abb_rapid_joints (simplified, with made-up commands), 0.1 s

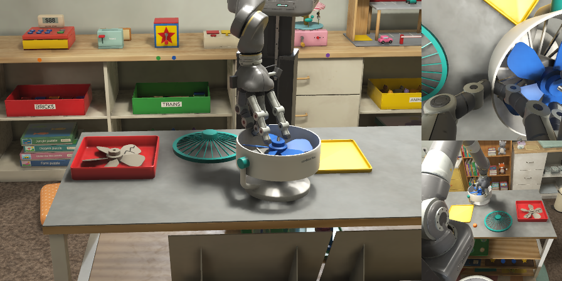R joints -10 59 -2 81 -2 43 -57, 707 110 136, 6 7 -100, 68 73 9, 0, tips 0 -11 175, 30 106 170, 0 8 178, -30 105 172. Torso joints 907. Base. Camera 2265 424 747, -89 -25 -38, -27 96 -1
MoveAbsJ [-9.7,58.6,-2.3,80.8,-2.4,43.0,-56.7], v10, fine, tool0;
g_MoveTo 0.0;
Set_thumb [0.0,-11.1,174.7];
Set_index [30.3,106.2,170.4];
Set_middle [0.0,8.3,177.6];
Set_ring [-30.3,104.5,171.8];
Set_torso [906.6];
Set_base [0.0,0.0,0.0];

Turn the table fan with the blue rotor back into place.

MoveAbsJ [-5.8,59.3,-0.4,78.8,-4.9,45.1,-64.5], v200, fine, tool0;
Set_thumb [0.0,10.8,162.8];
Set_index [30.3,98.1,175.0];
Set_middle [0.0,-29.6,153.4];
Set_ring [-30.3,99.9,174.7];
